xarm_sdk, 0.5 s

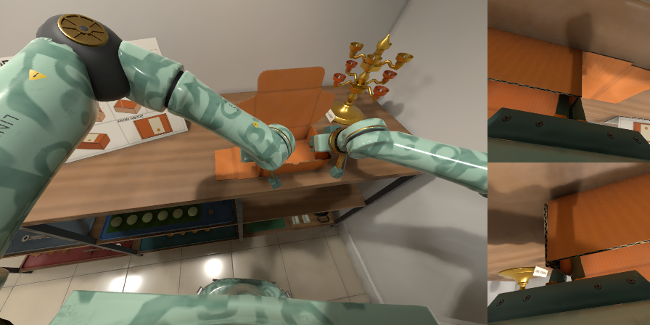R 581 -228 35, 65 12 -75, -18 98 1, 9. L 527 -24 31, 57 10 -81, -18 98 0, 3. Base. Head 2 54. Camera 191 2 446, 59 2 -81, 3 -100 0
right.set_servo_cartesian([581.1, -228.2, 35.0, 179.5, 41.5, -170.2])
right.set_gripper_position(68)
left.set_servo_cartesian([527.2, -24.0, 31.4, 179.9, 35.5, -169.8])
left.set_gripper_position(20)
base.move(0.0, 0.0, 0.0)
head.move(2.0, 54.0)

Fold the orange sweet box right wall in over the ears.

right.set_servo_cartesian([583.6, -230.9, 24.9, 180.2, 41.3, -170.5])
right.set_gripper_position(46)
left.set_servo_cartesian([526.3, -23.2, 13.1, 180.5, 35.2, -170.0])
left.set_gripper_position(2)
base.move(-0.1, 0.1, 0.0)
head.move(1.9, 54.0)
